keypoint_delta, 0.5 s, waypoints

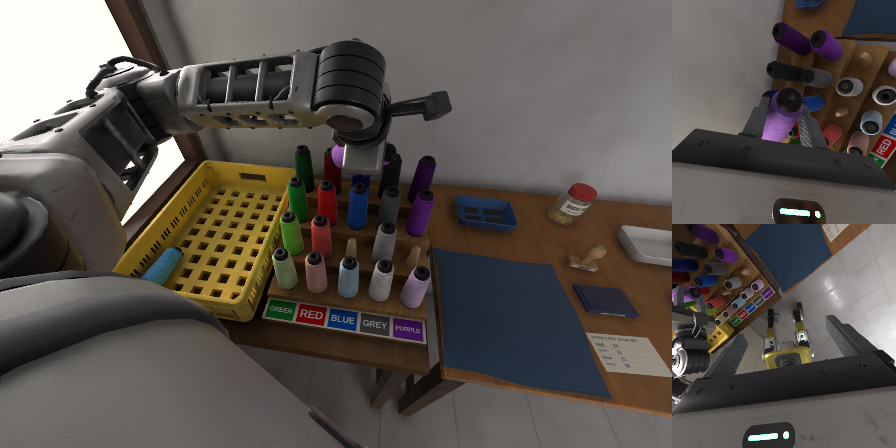R 260 14 176, 0 100 0, 83 0 -56, 110. L 69 249 388, 27 73 63, -12 67 -73, 40. Base. Head 34 48. Camera 585, 0 74 67, 100 0 0

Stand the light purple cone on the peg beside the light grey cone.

R500500500 L559550456567438537491471517 B500500500 E500500
